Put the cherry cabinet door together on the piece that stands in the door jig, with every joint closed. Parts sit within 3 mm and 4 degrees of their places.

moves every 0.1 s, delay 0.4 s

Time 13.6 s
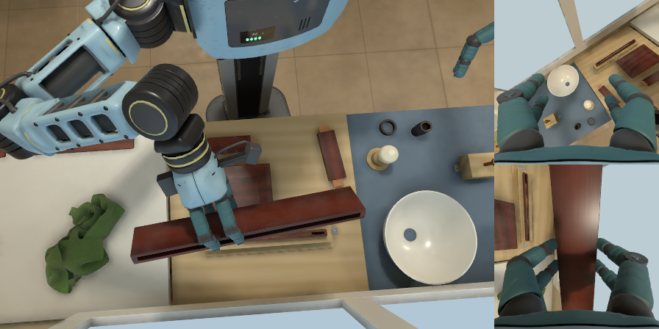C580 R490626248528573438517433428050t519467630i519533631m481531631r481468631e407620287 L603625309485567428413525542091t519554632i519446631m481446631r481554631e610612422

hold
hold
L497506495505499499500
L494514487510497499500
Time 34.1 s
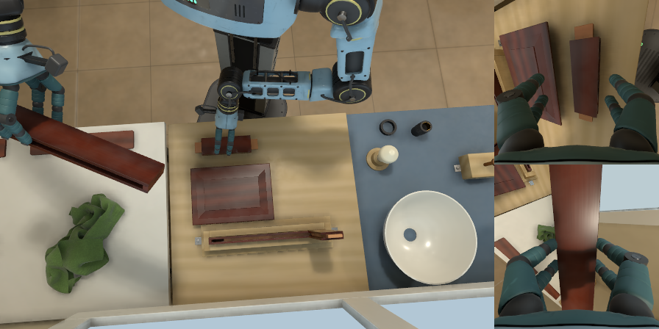C580 R412625287490573433475433430050t519467630i519533631m481531631r481467631e364619365 L481748314486591460498540592088t519552631i519448631m481448631r481552631e564686335

L501516494516500501500t500495500i500505500m500505500r500495500
L501514496513500501500t500495500i500505500m500505500r500495500
L501513498511500501500t500495500i500505500m500505500r500495500
L501512499509500501500t500495500i500505500m500505500r500495500
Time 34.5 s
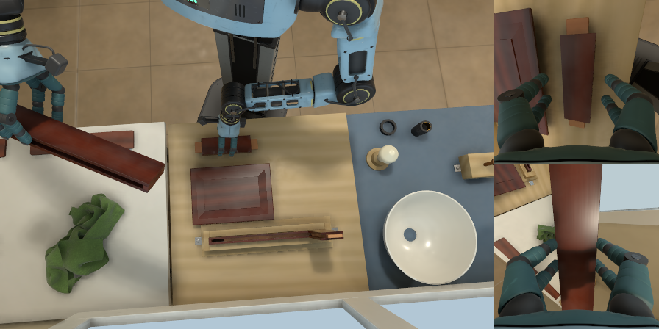C580 R412625287490573433475433430050t519467630i519533631m481531631r481467631e364619365 L482755313485597479494520598076t519546631i519454631m481453631r481547631e564685332

L501508500506500501500t500495500i500505500m500505500r500495500
Lt500495500i500505500m500505500r500495500
Lt500495500i500505500m500505500r500495500
Lt500495500i500505500m500505500r500495500
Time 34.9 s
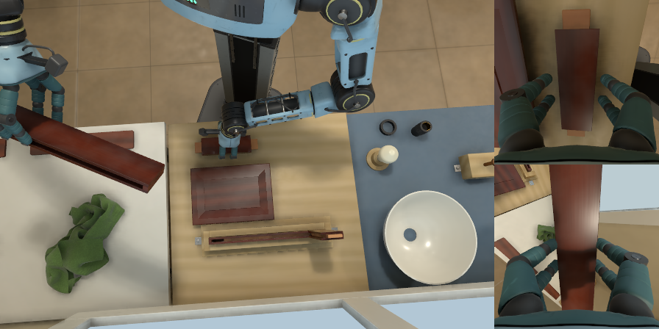C580 R412625287490573433475433430050t519467630i519533631m481531631r481467631e364619365 L482760312484598494494505600065t519540631i519459631m481459631r481541631e563685329

Lt500500501i500501500m500505500r500495500
Lt500501500m500500499r500495500
Lt500494499i500509499m500509499r500491499
Lt500479494i500530492m500529492r500472492
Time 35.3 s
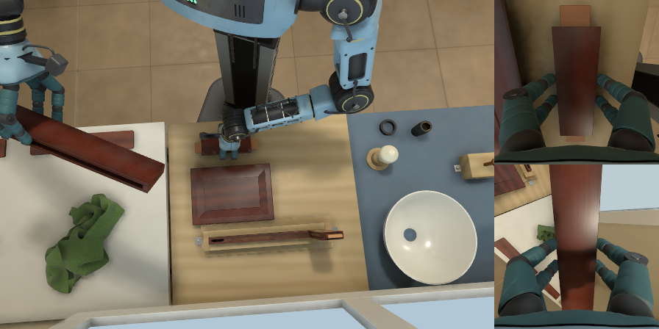C580 R412625287490573433475433430050t519467630i519533631m481531631r481467631e364619365 L482762312483599498494501600055t519535631i519464631m481464631r481536631e563685329

Lt500468489i500547481m500546481r500455480
Lt500466487i500551476m500550476r500451475
Li500551475m500550475
Lr500453476
L501494500
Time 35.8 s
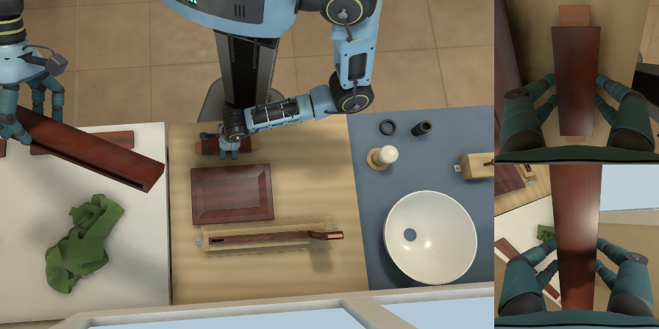C580 R412625287490573433475433430050t519467630i519533631m481531631r481467631e364619365 L482762312483599498494501600050t519532630i519465631m481466631r481531630e563685329

L501484500
L500474496498501499500
L499468490494503497500
L498466478488508494500
L497469464482513490500
L496472453477518487500t500482493i500509496r500459478
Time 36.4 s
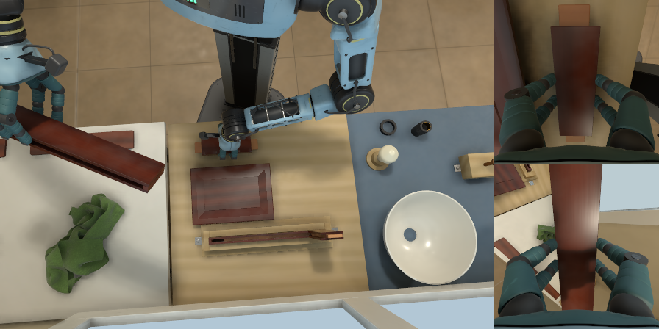C580 R412625287490573433475433430050t519467630i519533631m481531631r481467631e364619365 L482759312483599498494501600050t519531630i519465631m481466631r481530631e564684328

L495475447475521484500i500492510r500463480e477492468
L495476445475522482500e476490466
L495477444476523481500i500494506
L496477445477523480500i500501499
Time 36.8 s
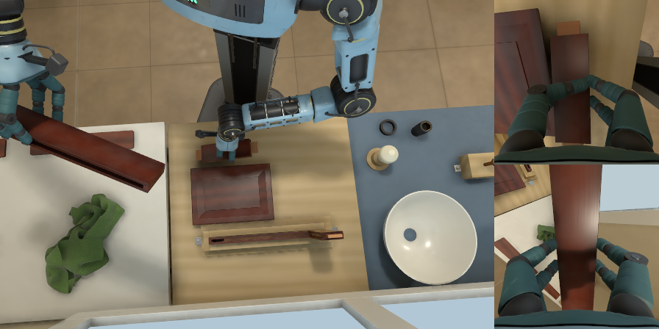C580 R412625287490573433475433430050t519467630i519533631m481531631r481467631e364619365 L481749304490598485504515599000t519518627i519511611m481459631r481523630e561683323

L497477447478524479500i500504497
L497477449479523478500
L498477450479523478500i500502499
L497477452480522477500
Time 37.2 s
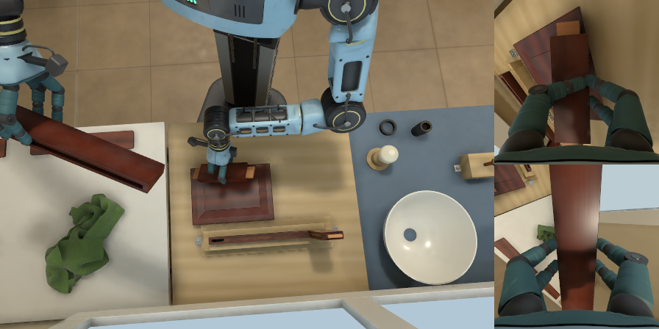C580 R412625287490573433475433430050t519467630i519533631m481531631r481467631e364619365 L480741284502591460534537586000t519518627i519504620m481459631r481523630e553680312

L498478454480522476500
L498479457480520475500e485483480
L499480460479519475500e486483482
L499481463478518474500
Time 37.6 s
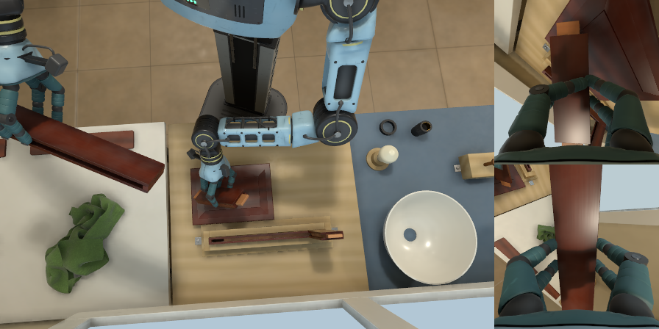C580 R412625287490573433475433430050t519467630i519533631m481531631r481467631e364619365 L479733266510577437565543563000t519518627i519506618m481459631r481523630e548675304

L500482466477517474500
Rm500453477r500549474 L500484470477515475500
L500487474478513476500
L501492479480511480500
